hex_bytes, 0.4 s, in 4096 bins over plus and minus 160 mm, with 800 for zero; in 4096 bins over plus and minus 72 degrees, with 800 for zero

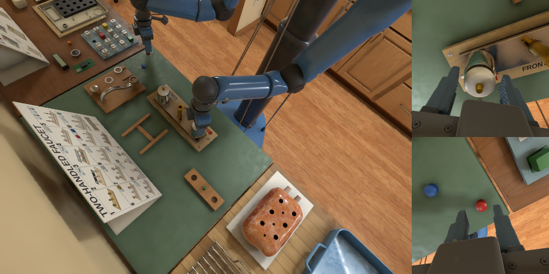R -171 771 789, 0 100 0, -38 0 93, 38. L 66 726 372, 1 100 0, -24 0 97, 60. Base. Camera 1702, 12 91 40, 99 -13 0

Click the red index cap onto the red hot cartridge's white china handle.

8038119578017FE8CF9858008008008008008005B8800800800
